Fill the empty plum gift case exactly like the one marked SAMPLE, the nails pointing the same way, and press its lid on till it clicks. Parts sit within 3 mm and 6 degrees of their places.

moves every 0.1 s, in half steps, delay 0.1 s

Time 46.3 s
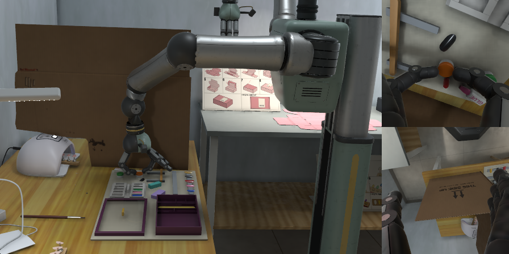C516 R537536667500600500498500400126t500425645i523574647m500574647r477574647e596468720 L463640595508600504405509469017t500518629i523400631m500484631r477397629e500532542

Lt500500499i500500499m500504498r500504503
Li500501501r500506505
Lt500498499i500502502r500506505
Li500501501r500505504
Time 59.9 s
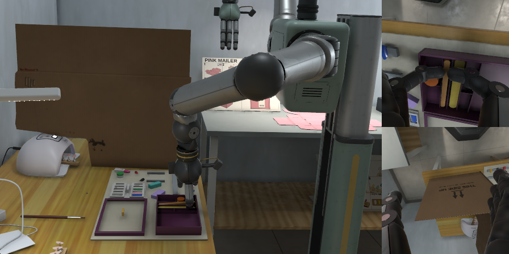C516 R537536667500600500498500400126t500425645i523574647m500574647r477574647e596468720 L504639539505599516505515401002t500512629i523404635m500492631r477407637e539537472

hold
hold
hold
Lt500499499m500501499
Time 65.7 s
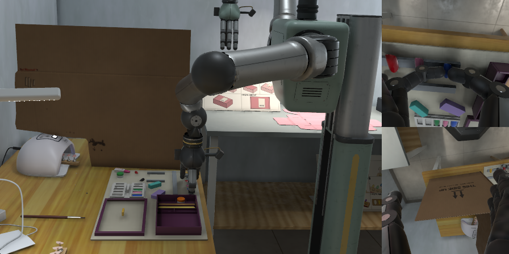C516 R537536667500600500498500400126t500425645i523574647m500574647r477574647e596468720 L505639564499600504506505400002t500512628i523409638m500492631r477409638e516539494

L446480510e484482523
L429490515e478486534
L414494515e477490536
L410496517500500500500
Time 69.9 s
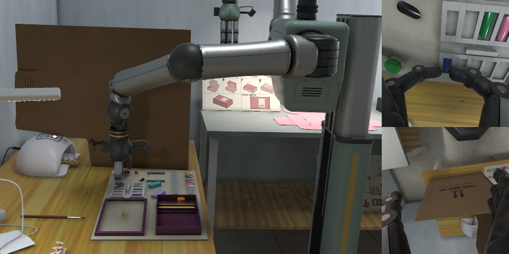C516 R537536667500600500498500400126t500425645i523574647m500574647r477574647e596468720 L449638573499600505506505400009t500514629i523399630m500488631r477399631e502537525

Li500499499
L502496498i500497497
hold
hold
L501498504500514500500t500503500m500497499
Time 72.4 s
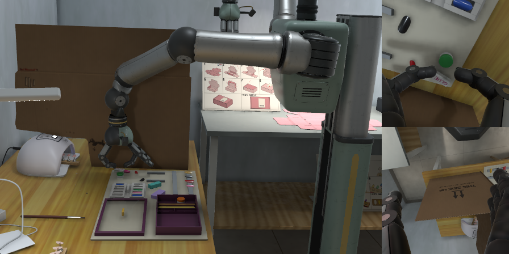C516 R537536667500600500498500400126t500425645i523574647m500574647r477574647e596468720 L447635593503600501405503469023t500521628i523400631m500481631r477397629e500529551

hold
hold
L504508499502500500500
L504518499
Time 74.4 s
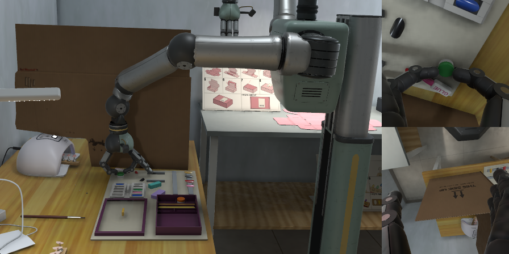C516 R537536667500600500498500400126t500425645i523574647m500574647r477574647e596468720 L447640593502600502405503469016t500518628i523404634m500484630r477404635e500533552

Li500505503
L502498498
L502492498
L505484495
L516476485500498498500
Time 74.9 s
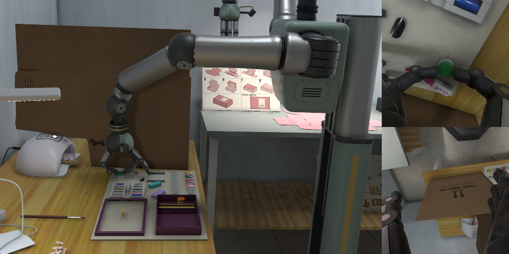C516 R537536667500600500498500400126t500425645i523574647m500574647r477574647e596468720 L447640593502600502405503469016t500518629i523408637m500484630r477408637e500532551

L531472472501492496500
L549478456503488495500
L564490443504484493500
L575494433504480493500
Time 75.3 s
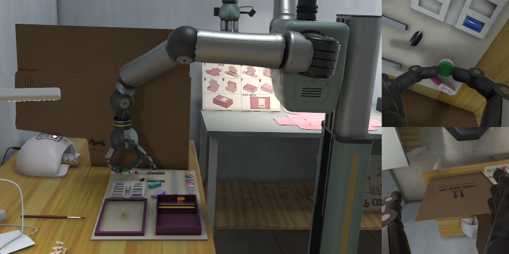C516 R537536667500600499498499400126t500425645i523574647m500574647r477574647e596468720 L455635586505600503408506463016t500518629i523408637m500484631r477408637e501527536

L582494428504480491500
L582494428504480491500
L581494430504478491500
L582494428506478491500
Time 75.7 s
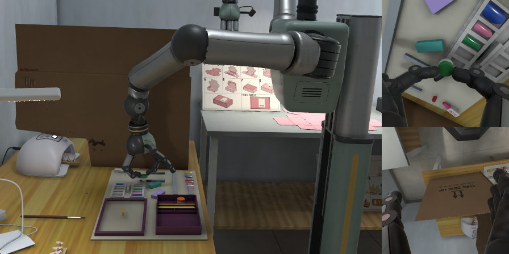C516 R537536667500600500498499400126t500425645i523574647m500574647r477574647e596468720 L473634571510599508415512449016t500518629i523409637m500484631r477408637e507526511

L582494428506480491500
L582494428506480491500e556498406
Re494498499 L582494428506480491500e561498411
L579496434506480491500
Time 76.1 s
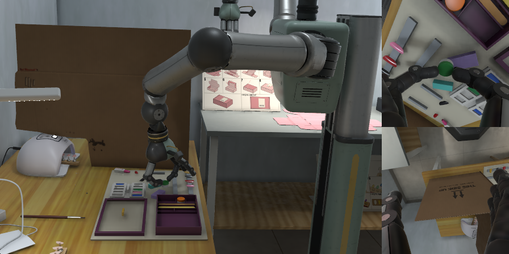C516 R537536667500600500498500400126t500425645i523574647m500574647r477574647e596468720 L490633556514598514425520437016t500518629i523409637m500484631r477408637e520526490

L571498442506482493500
L556502453503486495500
L538498470503492497500
L520498484500496498500
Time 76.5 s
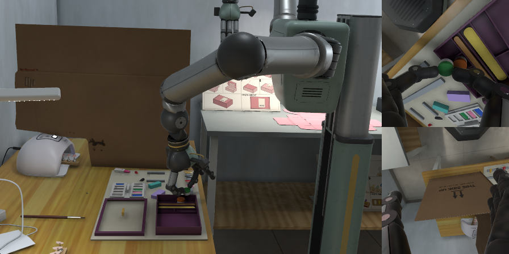C516 R537536667500600500498500400126t500425645i523574647m500574647r477574647e596468720 L504633544516597520434525429016t500518629i523409637m500484631r477408637e533528477

hold
hold
hold
hold
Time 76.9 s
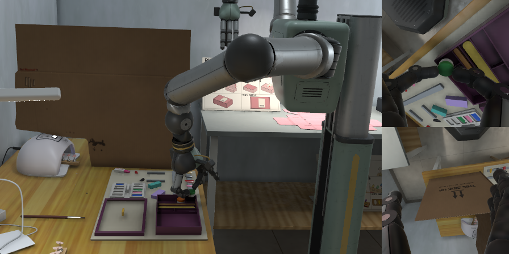C516 R537536667500600500498500400126t500425645i523574647m500574647r477574647e596468720 L506633543516597520435526428016t500518629i523409637m500484631r477408637e533528476

hold
hold
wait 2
L499508504502498498500
L497516503
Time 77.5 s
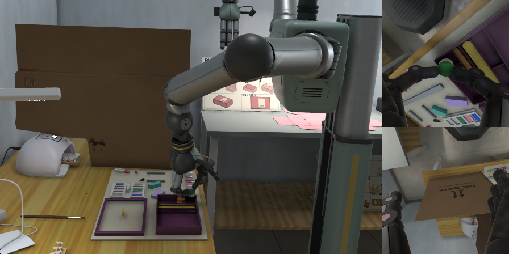C516 R537536667500600500498500400126t500425645i523574647m500574647r477574647e596468720 L505634544517596521436526428016t500518629i523409637m500484631r477408637e533529477

L500520502
L502518500
L502514500
L502508500
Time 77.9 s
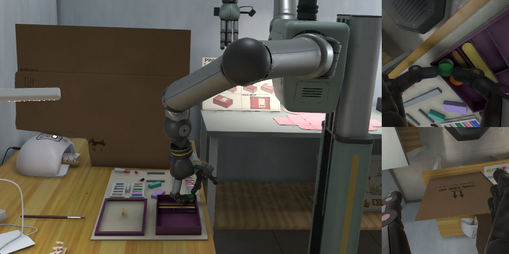C516 R537536667500600500498500400126t500425645i523574647m500574647r477574647e596468720 L505638544517596521436527428016t500518629i523409637m500484631r477408637e532531477

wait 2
Lm500502499r500501501
Lt500499500m500501500r500500501
Lt500501500m500499500r500499500
Lr500500499
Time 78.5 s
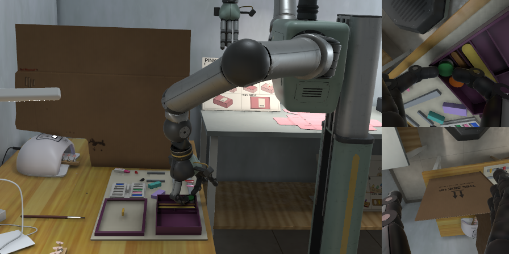C516 R537536667500600500498500400126t500425645i523574647m500574647r477574647e596468720 L505638544517596521436527428016t500518629i523409637m500484630r477408637e532531477

Lt500502500m500498500r500501500
Lt500502500m500498500
Lm500498500
Lm500498500
hold
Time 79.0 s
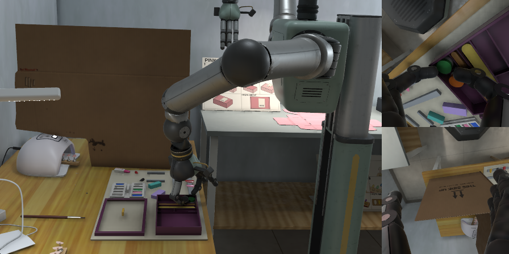C516 R537536667500600500498500400126t500425645i523574647m500574647r477574647e596468720 L505638544517596521436527428020t500520629i523409637m500482630r477408637e532531477

L502492500
L502484500m500499501
L502476500i500496497r500496497
L502474500i500493495r500493495
L500482500i500491494r500492494
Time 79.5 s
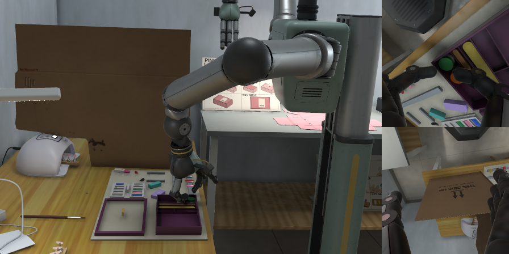C516 R537536667500600500498500400126t500425645i523574647m500574647r477574647e596468720 L505635544517596521436527428022t500520629i523407636m500481631r477407636e533529477

Li500493495r500493495
L502498500i500496497r500495496
hold
L503500503500496500500t500499501i500498498m500502500r500499499
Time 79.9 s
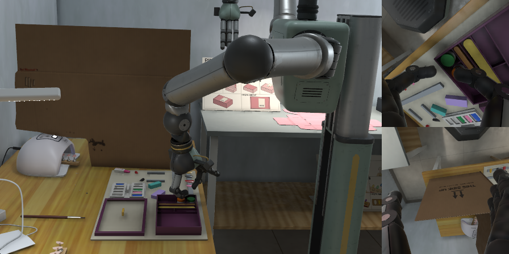C516 R537536667500600500498500400126t500425645i523574647m500574647r477574647e596468720 L505633544517596521436527428022t500520629i523400631m500481631r477398630e533529477

L504500519497486503500t500496501m500505500e492496506
L503502540493472505500t500498499i500499499m500504498r500499499
L504502564488452508500t500499500i500498498m500501500r500498498
L505506585482436508500m500501500
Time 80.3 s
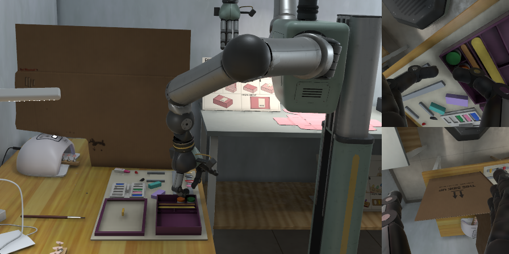C516 R537536667500600500498500400126t500425645i523574647m500574647r477574647e596468720 L505634549512597520448523418016t500518629i523400632m500484630r477400631e529529480

L505506594480430508500t500499499i500498499m500503499r500499499
L504506591480432506500t500499500i500497497m500501500r500497497e416502608
L504504575483444504500r500497497e430502601
Re498500500 L503504552487460501500t500498499i500501501m500502499r500499499e454506578
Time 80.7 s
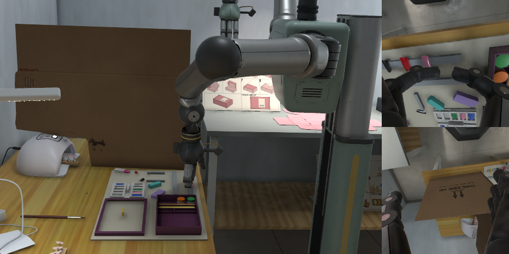C516 R537536667500600500498500400126t500425645i523574647m500574647r477574647e595467720 L505635569500600508493508401014t500518629i523399631m500486630r477400632e512530500

L502502525496480501500t500499500i500499499m500500501r500497497
Li500500501m500502500r500497497
Lt500499500i500503502m500502500r500499499
L502500498500500500500i500499499m500499500r500496496
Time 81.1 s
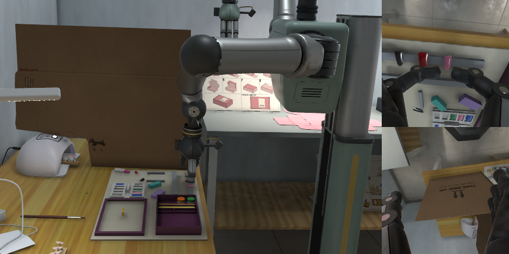C516 R537536667500600500498500400126t500425645i523574647m500574647r477574647e596468720 L505636574499600505506505400012t500517629i523398630m500487630r477401633e510531505

Lt500499500m500499500r500496496
Li500497498r500496496
L502500498i500496496
L503508497i500497497
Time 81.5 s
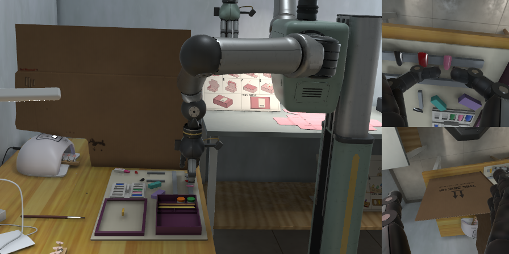C516 R537536667500600500498500400126t500425645i523574647m500574647r477574647e596468720 L505636574499600504506504400012t500516629i523400631m500486630r477402633e509531505

L503518497500498498500r500494494
L500522498
L500520500
L502516500r500496496
